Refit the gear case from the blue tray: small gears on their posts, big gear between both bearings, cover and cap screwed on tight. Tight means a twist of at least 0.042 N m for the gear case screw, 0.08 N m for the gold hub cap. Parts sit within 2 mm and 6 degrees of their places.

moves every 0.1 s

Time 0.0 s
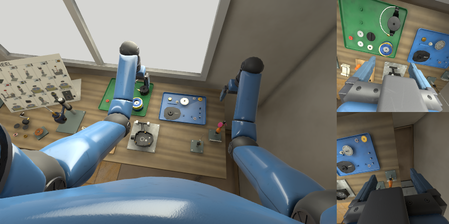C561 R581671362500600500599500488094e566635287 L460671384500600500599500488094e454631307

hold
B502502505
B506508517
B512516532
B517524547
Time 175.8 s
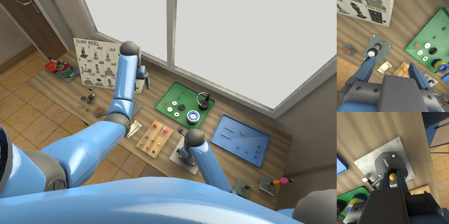C561 R526706302500600499427500432023e560650230 L460671384500600500599500488094e454631307

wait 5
R500499501501501500511
hold
hold
R500499501500500500500
hold
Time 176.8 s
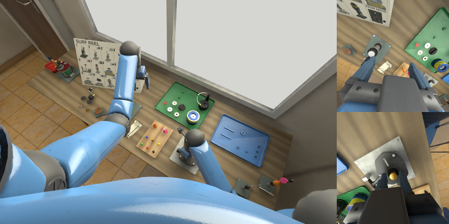C561 R526706302500600500426500433033e560650230 L460671384500600500599500488094e454631307

R500500499
R500498499
R500493499
R500487499
R500481500
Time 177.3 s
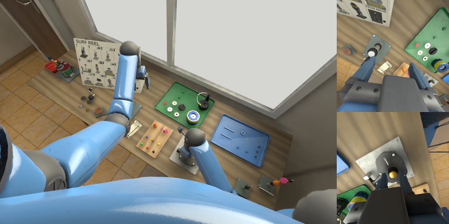C561 R526704302500600500426500432033e560650230 L460671384500600500599500488094e454631307

R500477500500500500540
R500475500500500500540
R500476500500500500540
R500476500500500500540
R500480500500500500540
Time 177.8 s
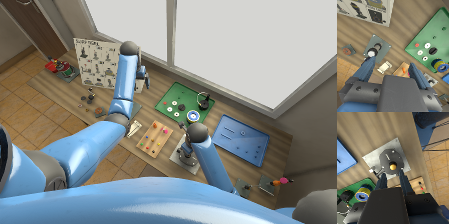C561 R526689302500600500426500432043e559650232 L460671384500600500599500488094e454631307

R500487500500500500540
R500493500499500500537
hold
R500499500500500500500
hold
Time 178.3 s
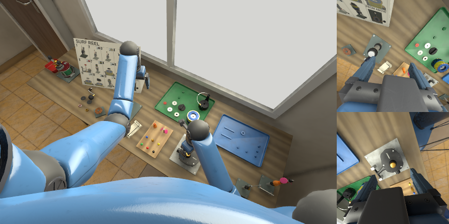C561 R526686302500600500426500432094e559650233 L460671384500600500599500488094e454631307

hold
hold
hold
hold
hold
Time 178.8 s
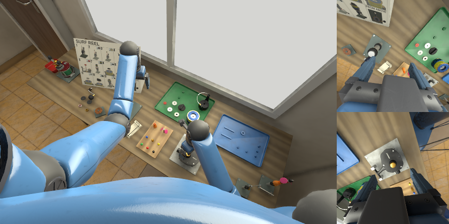C561 R526686302500600500426500432094e559650233 L460671384500600500599500488094e454631307

hold
hold
hold
hold
hold
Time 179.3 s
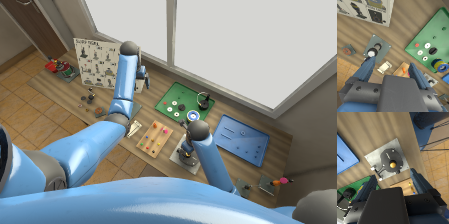C561 R526686302500600500426500432094e559650233 L460671384500600500599500488094e454631307

done
